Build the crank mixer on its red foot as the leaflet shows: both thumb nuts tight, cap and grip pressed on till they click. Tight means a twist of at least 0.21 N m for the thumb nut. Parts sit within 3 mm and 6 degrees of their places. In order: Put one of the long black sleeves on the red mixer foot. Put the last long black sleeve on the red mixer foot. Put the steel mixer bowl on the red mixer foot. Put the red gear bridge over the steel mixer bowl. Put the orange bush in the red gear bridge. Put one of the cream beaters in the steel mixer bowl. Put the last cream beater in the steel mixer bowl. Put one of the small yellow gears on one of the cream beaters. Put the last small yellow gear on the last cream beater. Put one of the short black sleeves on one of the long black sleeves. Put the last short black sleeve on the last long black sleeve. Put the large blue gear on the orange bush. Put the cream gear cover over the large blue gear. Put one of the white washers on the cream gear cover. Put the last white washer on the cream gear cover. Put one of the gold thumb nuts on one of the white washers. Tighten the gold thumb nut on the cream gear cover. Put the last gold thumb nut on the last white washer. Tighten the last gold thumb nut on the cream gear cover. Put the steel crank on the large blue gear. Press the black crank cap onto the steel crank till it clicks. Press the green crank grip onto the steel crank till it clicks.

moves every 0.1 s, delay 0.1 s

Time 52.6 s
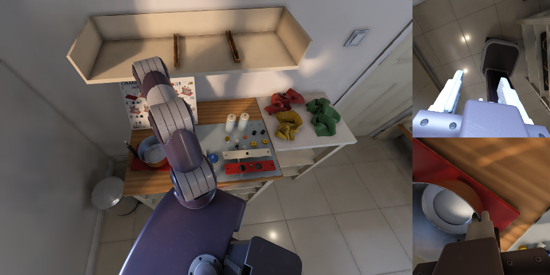C558 R449700368491599492573512567003e465578350 L404652208500600500540500592060e439535203 E433558

R501502499
R501501499
hold
hold
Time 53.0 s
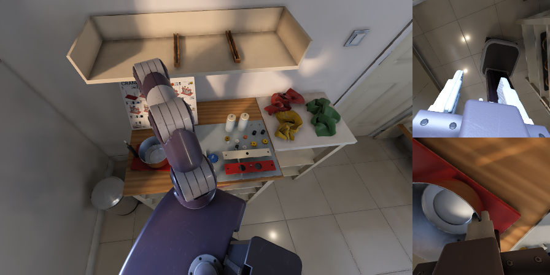C558 R449701368491599492573512567003e465579351 L404652208500600500540500592060e439535203 E433558

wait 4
R501498498
hold
R501498499
hold
R500499499500500500523
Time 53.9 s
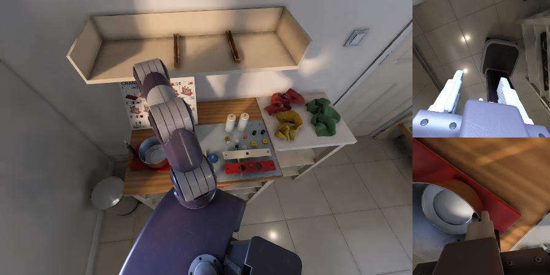C558 R449701368491599492573512567003e465579351 L404652208500600500540500592060e439535203 E433558

hold
hold
R501499499
R501497499
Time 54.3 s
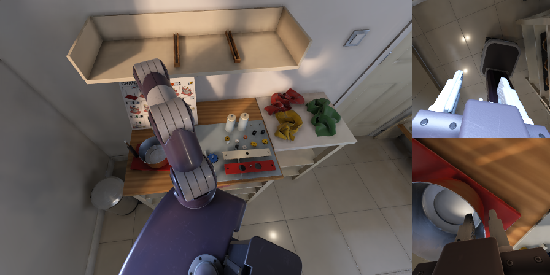C558 R449701368491599492573512567026e465579351 L404652208500600500540500592060e439535203 E433558

R501490499
R501481499
R501473499
R501467498500500499500
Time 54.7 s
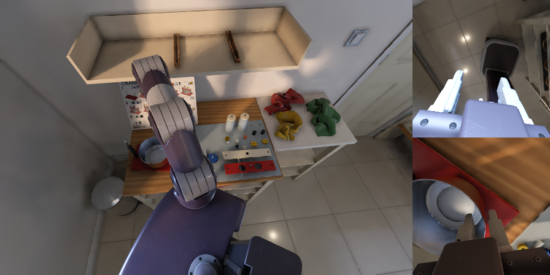C558 R449694368491599492573512567026e466573348 L404652208500600500540500592060e439535203 E433558

R503458495500502498500
R505452491501505498500
R508453487502508497500
R511461483502510495500
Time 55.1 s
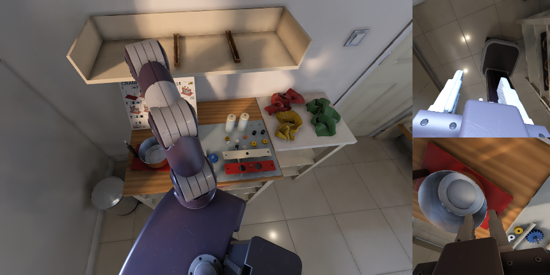C558 R451676365494600495578508562026e469557339 L404652208500600500540500592060e439535203 E433558

R511474483503510495500
R510486484503510496500
R508493488502508497500
R505497492501505498500
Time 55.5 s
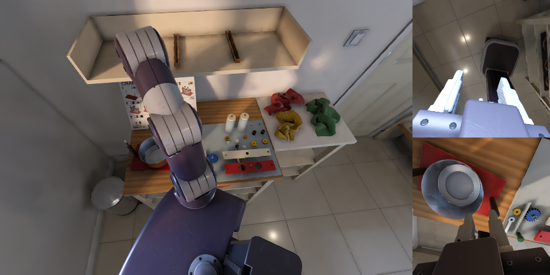C558 R455668359499600500586501551026e471549331 L404652208500600500540500592060e439535204 E433558

hold
hold
R501499499
hold
B499500500
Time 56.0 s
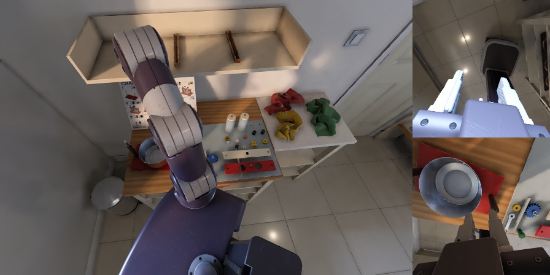C558 R456668358500600500587500549026e471549330 L404652208499600500540500592060e439535203 E433558

B493499500
B484497499
R503499499500500500500 B481496499
B487498499
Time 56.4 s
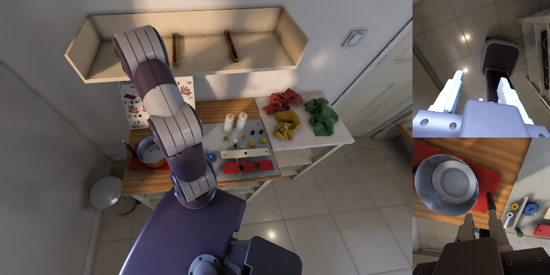C558 R457668358500600500587500549026e472549330 L404652208500600500540500592060e441535203 E434558

hold
hold
hold
hold
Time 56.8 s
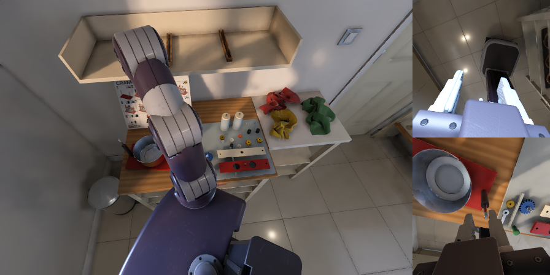C558 R456669358500600499587500549026e471549330 L404652208500600500540500592060e440535203 E433558

hold
hold
R506495498500499500540
R509493498500497500540
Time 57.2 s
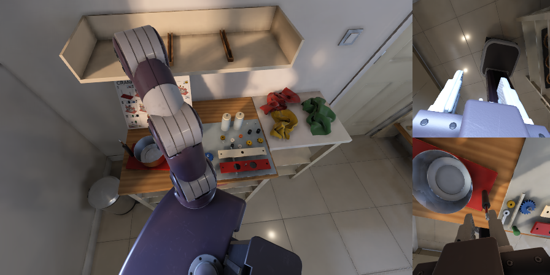C558 R456668358500600499587500549038e471548330 L404652208499600500540500592060e439535203 E433558

R520500496500493500531
R532510494500489500500
R543516492500486500500
R549518490500484500500
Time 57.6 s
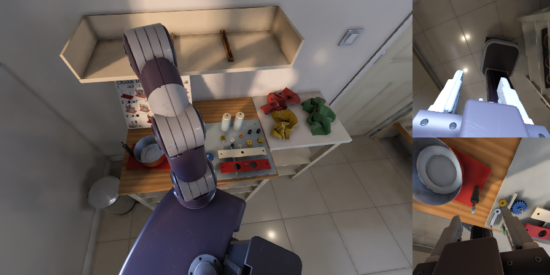C558 R469671356500600499579501562069e478549332 L404652208500600500540500592060e439535203 E433558

R549519490500484499500
R547518490500485499500
R540515492500487499500
R532512493500490499500
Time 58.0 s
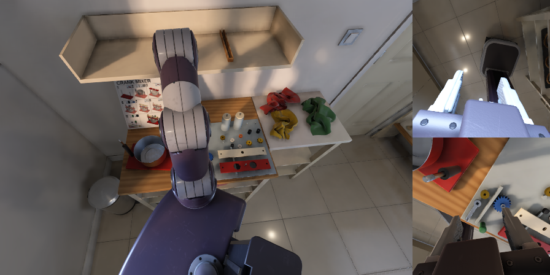C558 R488679352499600499563501578069e489553338 L404652208500600500540500592060e439535203 E433558

R526510494500492499500
R525509495500492500500e520508505
R533512494499489500500e527513499 Le501501500
R541516493499486501500
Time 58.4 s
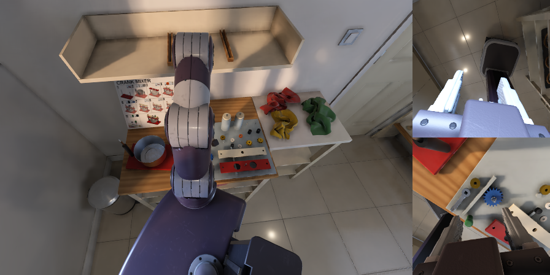C558 R500683349500600498552502586069e499557340 L404651208499600500540500592060e439534203 E433558

R543517492499486501500
R539515493499487501500
R530510496500490501500
R525507498500492500500
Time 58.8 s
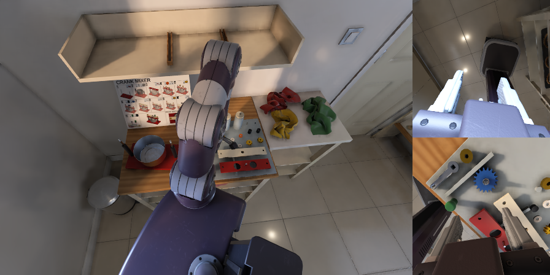C558 R516690346498600496535504594069e515563343 L403651208499600500540500592060e439534203 E433558

R527508497500491500500
R532511495500489501500
R541515494500487501500
R548518494500484501500
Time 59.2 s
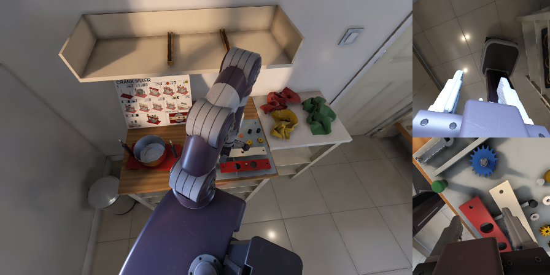C558 R530696343497600496519505598069e529569342 L404651208500600500540500592060e439534203 E433558

R550518494500484501500
R548517494500484502500e539519489
R542515495501486502500
R535512497502489503500
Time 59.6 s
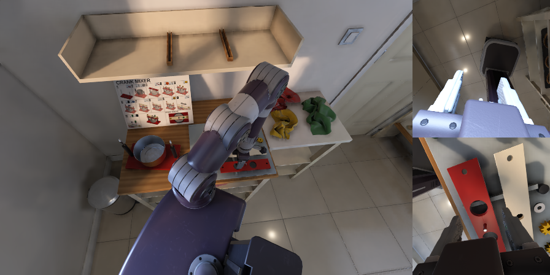C558 R548704340495600495497505600069e546578338 L403652208499600500540500592060e438534203 E433558

R525508498503492502500
R514505497502495500500
R506502498
hold
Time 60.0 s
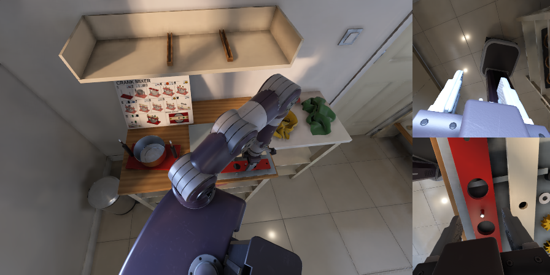C558 R556707339493600497488502599069e551581335 L403652208499600500540500592060e438534204 E433558

R499500500500500500500
hold
hold
hold
hold
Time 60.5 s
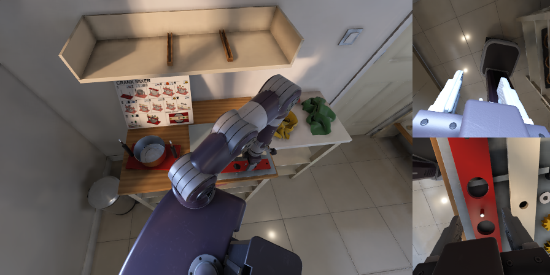C558 R556707339492600497488502599069e552581335 L403652208499600500540500592060e438534203 E433558

R499499500
R498499501
hold
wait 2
R500507499501500499500
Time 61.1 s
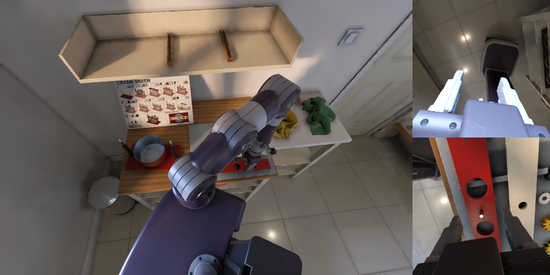C558 R556707340492600497488502599069e551581335 L403652208499600500540500592060e438534203 E433558

R500516498
R499520498501500500500
R499519500502500500500
R499514500
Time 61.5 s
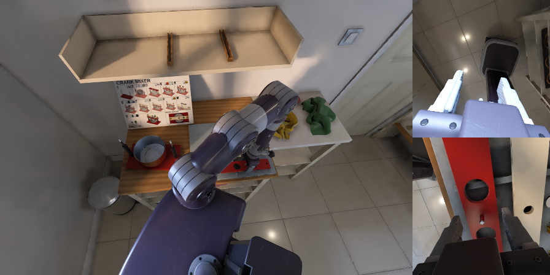C558 R556715339493600498488501599069e552589335 L403652208499600500540500592060e438534203 E433558

R499508499
hold
R500500500
hold
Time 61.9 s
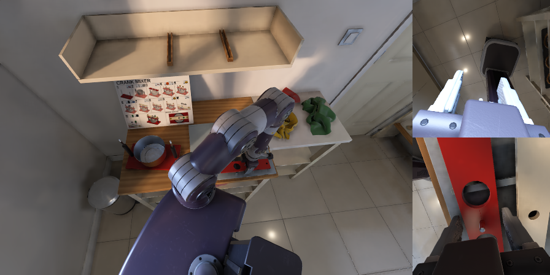C558 R556718340493600499488500599069e552591334 L403652208499600500540500592060e438534204 E433558

R499499499500500500460
R499499499500500500460
R499499499500500500460
R499499500500500500490
R499499500500500500490
R499499500500500500490
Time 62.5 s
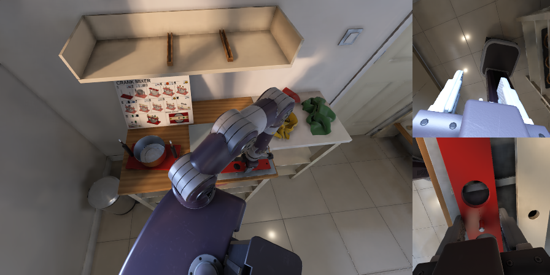C558 R556718340493600499488500599058e552591334 L403652208499600500540500592060e438534204 E433558

hold
R499499499
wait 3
R498488499499500499500
R495477500498500498500
R485467502498500497500e485467507
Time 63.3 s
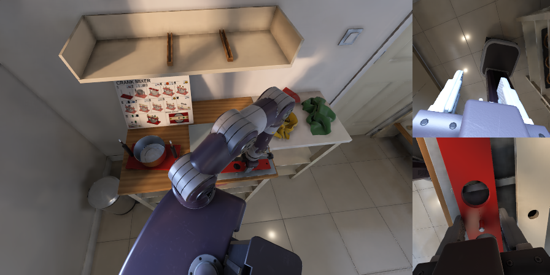C558 R555715339494600498489501599058e551586335 L403652208499600500540500592060e438534203 E433558

R473461503499501498500e475464506
R466457503499501499500e468459504
R463456503499501499500e464459502
R463456504
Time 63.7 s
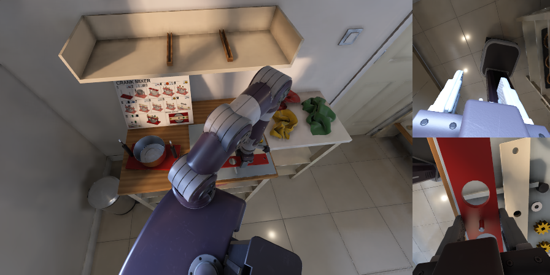C558 R544699341497600497490503599058e539570337 L403652208499600500540500592060e438534203 E433558

R463456504500501499500
R461458504
R458462504500501500500
R456468505500501500500
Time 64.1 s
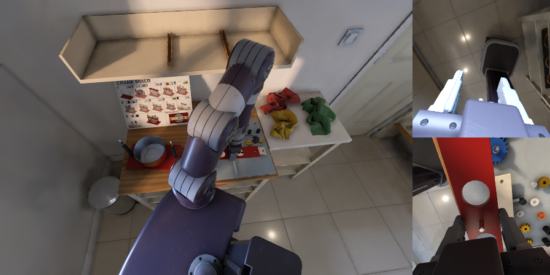C558 R528681343499600497492503600058e521553335 L404652208499600500540500592060e438534203 E433558

R457475505500501500500
R462482504500501500500
R469487503e473490492
R472491504501501500500e476494493
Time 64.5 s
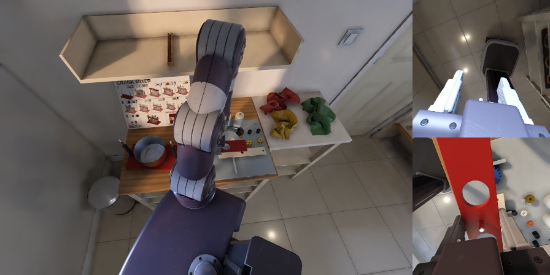C558 R512672345500600497494503600058e506546332 L404652208499600500540500592060e438535203 E433558

R470492504e476495495
R459491505501501500500e470494496
R449491506e464494495
R447493506501501501500e465497495
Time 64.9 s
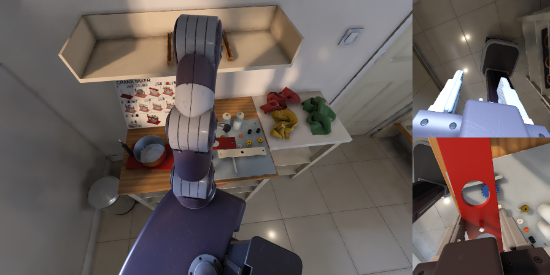C558 R496668347501600499496501600058e493543330 L403651208499600500540500592060e438534203 E433558

R453495505e471499496
R463496504500501501500e478500498
R471497504500501501500e483501498
R470499504501501501500e482502499
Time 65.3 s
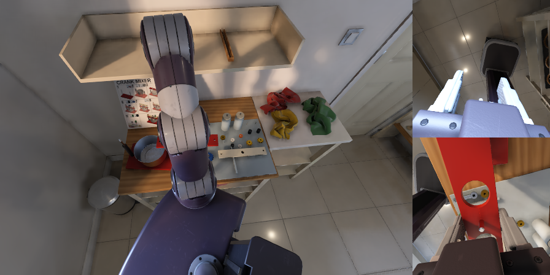C558 R479667350501600499498501600058e483543329 L404652208499600500540500592060e439534203 E433558

R463499504501501501500e479504499
R453498505500501501500e474505498
R445498506500502501500e470507498
R443499507e470509499
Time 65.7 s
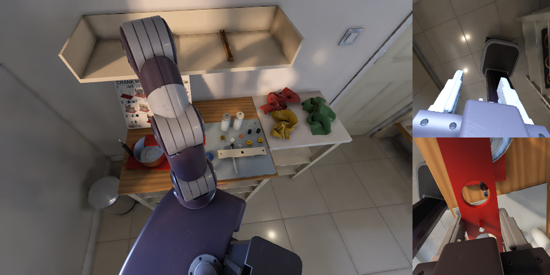C558 R462667352502600500500500600058e471545328 L404651208499600500540500592060e439534203 E433558

R443499507500501502500e471511499
R447498506500502502500e474511499
R452499505e476511500
R462503504500501501500e480513502
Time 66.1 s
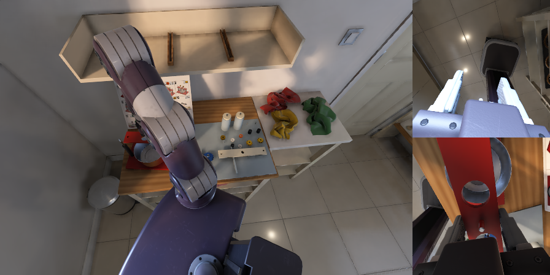C558 R439667355501600500503500600058e460550328 L404652208499600500540500592060e439534203 E433558

R473507503
R485510502
R495510500
R500506499
